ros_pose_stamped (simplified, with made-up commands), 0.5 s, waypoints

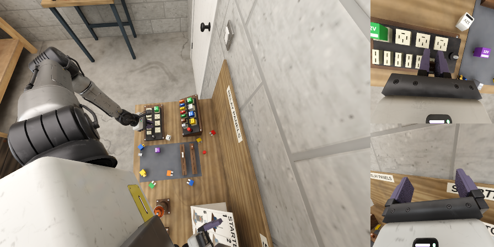R 196 -156 393, 92 -11 38, -19 -97 17, 94. L 188 427 71, 52 -28 -81, -47 -88 0, 14. Base. Head 56 69. Camera 191 46 906, 20 30 -93, 83 -56 0
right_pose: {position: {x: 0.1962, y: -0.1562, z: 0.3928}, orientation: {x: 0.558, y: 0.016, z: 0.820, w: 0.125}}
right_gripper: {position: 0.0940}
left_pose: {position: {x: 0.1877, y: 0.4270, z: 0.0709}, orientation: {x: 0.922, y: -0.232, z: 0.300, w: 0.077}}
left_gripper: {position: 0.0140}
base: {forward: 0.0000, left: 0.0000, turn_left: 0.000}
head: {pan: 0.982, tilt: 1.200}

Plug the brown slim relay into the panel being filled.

right_pose: {position: {x: 0.1960, y: -0.1561, z: 0.3930}, orientation: {x: 0.558, y: 0.016, z: 0.820, w: 0.125}}
left_pose: {position: {x: 0.1882, y: 0.4243, z: 0.0609}, orientation: {x: 0.922, y: -0.232, z: 0.300, w: 0.077}}
left_gripper: {position: 0.0090}
head: {pan: 0.980, tilt: 1.200}
